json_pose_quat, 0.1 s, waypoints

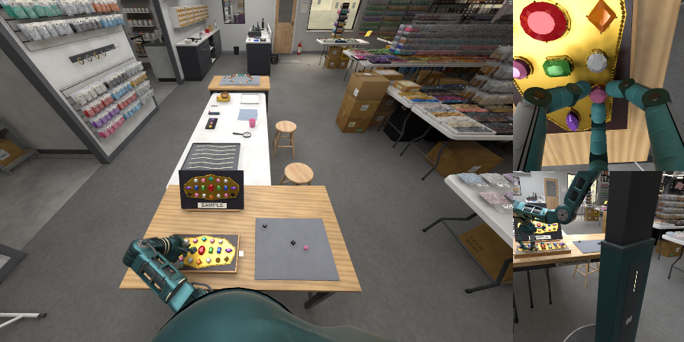R 455 198 43, 0 0 -100, -57 82 0, 20, tips 0 -19 152, 16 9 153, -15 9 152. Base. Head -19 45. Camera 107 -27 833, 67 -24 -71, -33 -94 0
{"arm": {"position": [0.455, 0.198, 0.043], "rotation": [0.001, -0.298, 0.954, 0.001], "gripper": 0.020, "thumb": [0.000, -0.019, 0.152], "index": [0.016, 0.009, 0.153], "middle": [-0.015, 0.009, 0.152]}, "base": [0.000, 0.000, 0.000], "head": [-0.339, 0.786]}

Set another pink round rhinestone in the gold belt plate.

{"arm": {"position": [0.455, 0.198, 0.046], "gripper": 0.025, "thumb": [0.000, -0.020, 0.152], "index": [0.017, 0.010, 0.153], "middle": [-0.018, 0.011, 0.151]}}
